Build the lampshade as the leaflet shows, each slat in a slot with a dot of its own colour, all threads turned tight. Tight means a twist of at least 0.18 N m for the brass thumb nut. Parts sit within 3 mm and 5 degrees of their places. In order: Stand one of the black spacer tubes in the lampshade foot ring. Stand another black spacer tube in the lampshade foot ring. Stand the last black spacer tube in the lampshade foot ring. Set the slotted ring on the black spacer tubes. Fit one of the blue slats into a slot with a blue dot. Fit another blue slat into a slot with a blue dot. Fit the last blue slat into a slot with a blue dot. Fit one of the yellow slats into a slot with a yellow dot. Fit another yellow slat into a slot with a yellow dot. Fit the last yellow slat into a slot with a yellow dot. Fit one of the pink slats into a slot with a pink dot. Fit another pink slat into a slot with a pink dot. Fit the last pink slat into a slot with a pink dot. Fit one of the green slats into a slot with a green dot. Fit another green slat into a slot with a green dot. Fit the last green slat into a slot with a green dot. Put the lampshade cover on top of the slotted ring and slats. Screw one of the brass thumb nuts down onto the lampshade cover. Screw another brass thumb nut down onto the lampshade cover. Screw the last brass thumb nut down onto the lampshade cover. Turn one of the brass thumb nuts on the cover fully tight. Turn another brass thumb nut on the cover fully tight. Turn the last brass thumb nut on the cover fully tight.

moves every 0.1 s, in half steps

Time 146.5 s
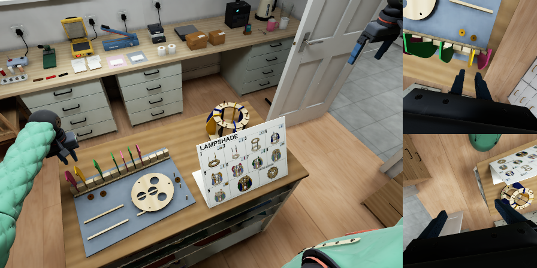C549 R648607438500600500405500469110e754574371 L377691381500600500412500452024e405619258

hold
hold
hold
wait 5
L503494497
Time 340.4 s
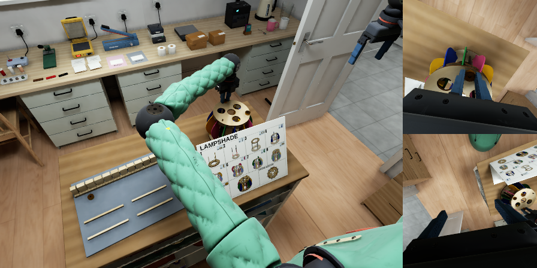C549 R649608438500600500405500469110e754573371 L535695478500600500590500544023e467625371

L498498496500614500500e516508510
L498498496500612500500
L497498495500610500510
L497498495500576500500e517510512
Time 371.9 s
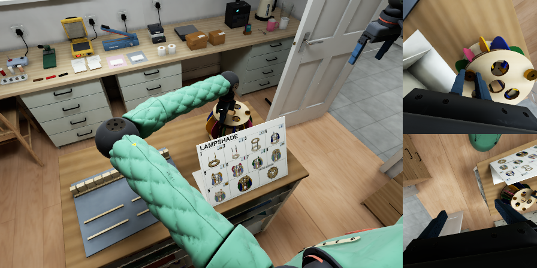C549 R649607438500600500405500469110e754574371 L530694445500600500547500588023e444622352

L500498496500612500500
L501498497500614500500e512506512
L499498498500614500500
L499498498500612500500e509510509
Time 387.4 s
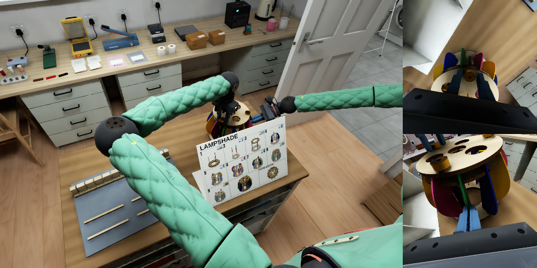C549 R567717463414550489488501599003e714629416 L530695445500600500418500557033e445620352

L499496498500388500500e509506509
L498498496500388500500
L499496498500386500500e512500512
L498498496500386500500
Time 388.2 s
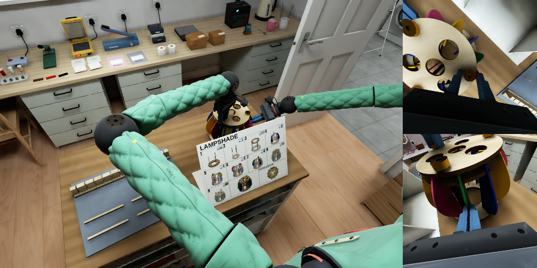C549 R567717463414550489488501599003e714629416 L530695445500600500445500417033e445619352

L499498498500386500500
L498496496500388500500e512500512
L500496496500420500500
L498496496500464500500
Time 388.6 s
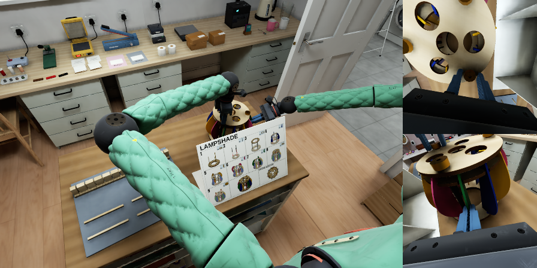C549 R567717463414550489488501599003e714629416 L530695445500600500514500401033e445617352

hold
hold
hold
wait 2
L499496498502510499500
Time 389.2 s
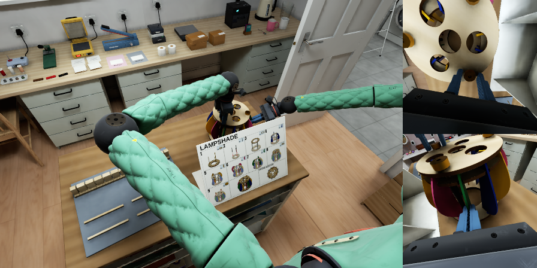C549 R567717463414550489488501599003e714629416 L530695445500600499518499402033e445617352

L499496498503520501500
L499496498501526502500
L501496497500528500500
L501496497500524500500
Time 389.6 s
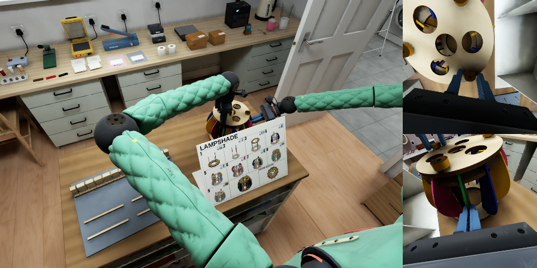C549 R567717463414550489488501599003e714629416 L530695445500600500502500400033e445618352

L498496496500516500467
hold
hold
hold
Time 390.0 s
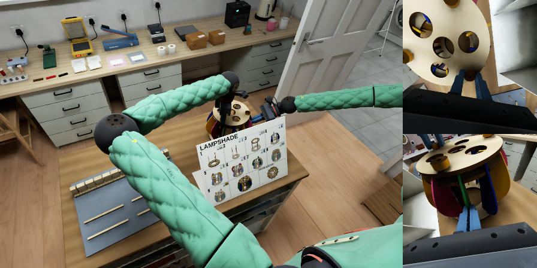C549 R567717463414550489488501599003e714629416 L530695445500600500495500400025e445618352

L498498496502508499500
L498498496502546499500e509506509
L498498496500588500500
L499498498500612500500e509510509
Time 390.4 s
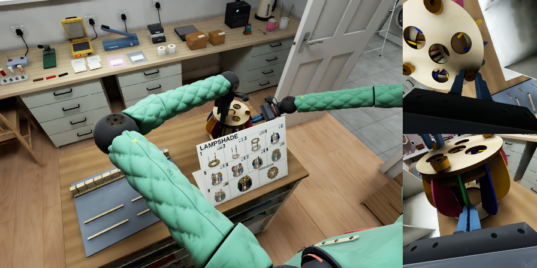C549 R567717463414550489488501599003e714629416 L530695445500600500474500404025e445618352

L499498498500618500500
L499498498501620502500e509510509
L499498498501616502500
L499498498500616500500e509510509
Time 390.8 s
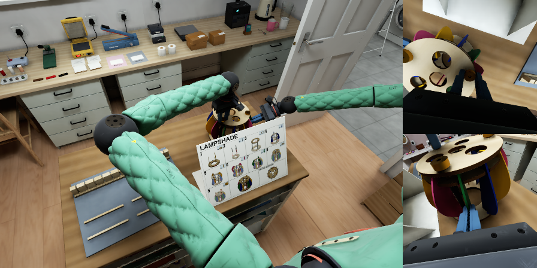C549 R567717463414550489488501599003e714629416 L530695445500600501407500463025e445619352

L499498498500620500500
L499498498500620500500
L499498498500616500500e509512509
L501498497500618500500
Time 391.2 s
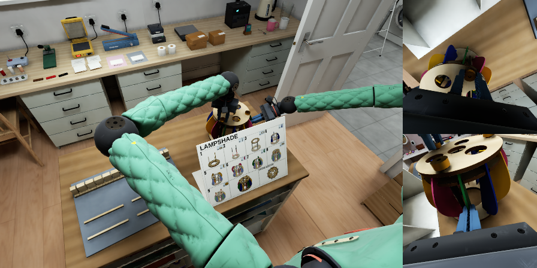C549 R567717463414550489488501599003e714629416 L530695445500600500410500544025e444620352

L501498497501620502500e509510509
L501498497501618502500
L501498497500618500500e509512509
L501498497502620499500
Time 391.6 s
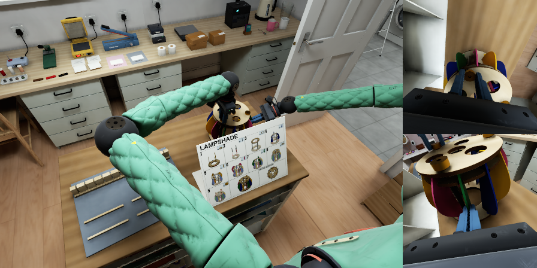C549 R567717463414550489488501599003e714629416 L530695445500600500472500596025e445620352

L501498497502622499500e509510509
L500498496500618500500
L498498496500620500500
L498498496500618500500e509512509
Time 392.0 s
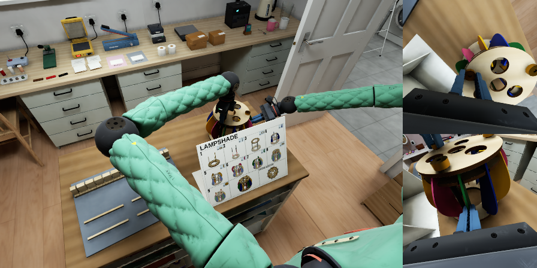C549 R567717463414550489488501599003e714629416 L530695445500600500554500584023e444621352

L497498499500616500500
L499498498500614500500e509510509
L499498498500574500500
L500498496502532499500
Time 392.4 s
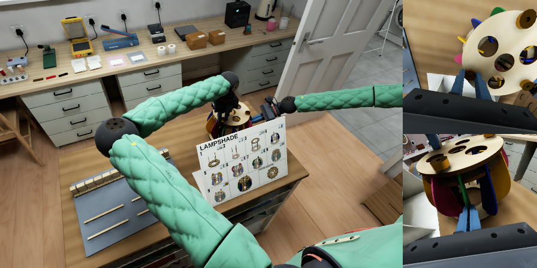C549 R567717463414550489488501599003e714629416 L530695445500600500596500529023e444621352

L500498496
hold
L500498496500502500512
hold
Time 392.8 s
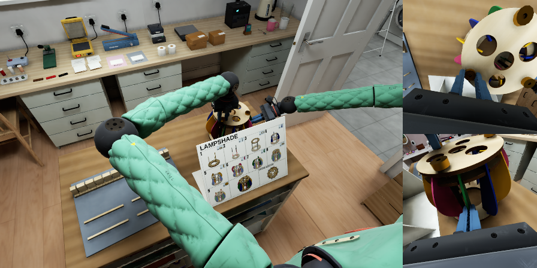C549 R567717463414550489488501599003e714629416 L530695445500600501596500527023e444621352

hold
hold
hold
hold
L498476496
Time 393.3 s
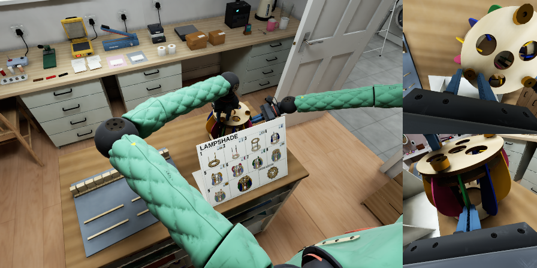C549 R567717463414550489488501599003e714629416 L530695445500600501597500526035e444622352

L499458498500498500500
L504456500500480500500e515482513
L510470502500460500500
L517484503500434500500
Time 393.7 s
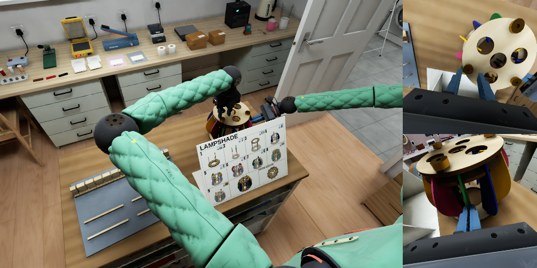C549 R567717463414550489488501599003e714629416 L531688445500600501590500544035e445618352

L519490507500414500500
L522498505500400500500e528502527
L520500506500398500500e527498525
L523498507500398500500e530500528
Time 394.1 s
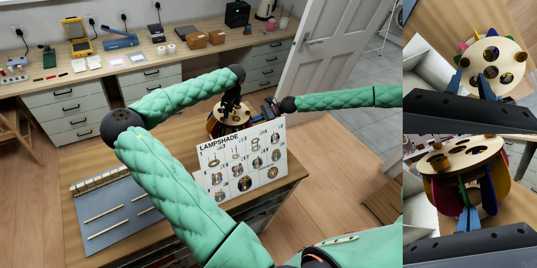C549 R567717463414550489488501599003e714629416 L536688447499600500540500592035e448616356

L523500507500396500500e530506528
L523500507500396500500e530508528
L523500507500396500500e530506526
L525500506500396500500e530510526
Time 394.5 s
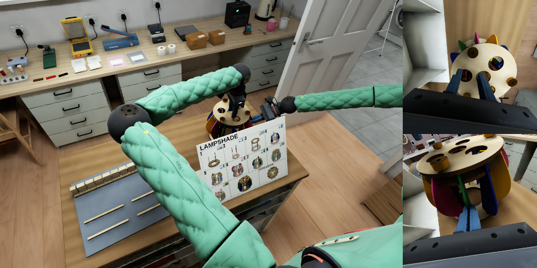C549 R567717463414550489488501599003e714629416 L541688449499600499467500595035e453615359

L522500505500398500500e529506524
L523498507500398500500e529508524
L525498506500398500500e528506522
L525500506500396500500e531506525
